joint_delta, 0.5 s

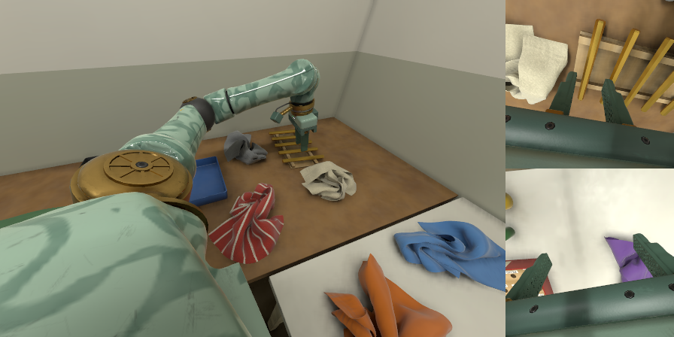R joints 123 94 -69 141 -121 149 173, 302 -361 182, 0 1 -100, 0 100 1, 110. L joints 84 69 -53 97 121 -117 46, 558 424 88, 19 -6 -98, 31 95 0, 35. Torso joints 175. Base. Head 62 42. Camera 183 74 412, 35 66 -67, 88 -47 0

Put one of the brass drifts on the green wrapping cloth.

L482446476438462497486500 E500500
